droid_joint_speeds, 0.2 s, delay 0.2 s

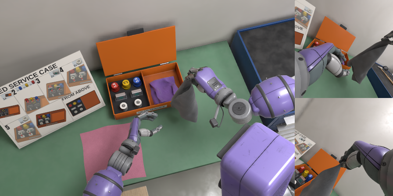R joints 142 44 -120 139 16 -69 108, 493 -53 347, 67 18 -72, 70 19 69, 0, tips 15 41 125, 24 49 125, 7 49 126, -10 43 56. L joints 54 71 -57 125 61 -10 82, 439 97 192, 3 -93 -37, -100 -3 0, 33, tips 15 -23 124, 21 -70 125, 4 -71 125, -13 -71 122. Torso joints 494. Base. Camera 69 255 1300, 39 -13 -91, -38 -93 -3

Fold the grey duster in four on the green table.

[0.00, 0.00, 0.00, 0.00, 0.00, 0.00, 0.00, 1.00, 0.000, 0.000, 0.000, 0.000, 0.000, 0.000, 0.000, 0.000, 0.000, 0.000, 0.000, 0.000, 0.00, 0.00, 0.00, 0.00, 0.00, 0.00, 0.00, 0.66, 0.000, 0.000, 0.000, 0.000, 0.000, 0.000, 0.000, 0.000, 0.000, 0.000, 0.000, 0.000, 0.000, 0.000, 0.000, 0.00]
